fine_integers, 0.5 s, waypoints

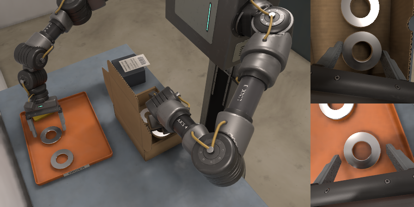R 687 -91 889, 11 45 -89, 97 -25 -1, 95. L 329 122 899, -9 -35 -93, -97 24 1, 79. Base. Camera 675 690 1805, -32 -57 -76, -86 51 -2
68686,-9136,88895,-22109,-17047,-5354,9548,32882,12155,89900,17481,-22269,3183,7946,0,0,0

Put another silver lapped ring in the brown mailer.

68800,-8606,87817,-22131,-17041,-5422,6848,32747,12076,87695,17507,-22277,3218,9449,88,0,1
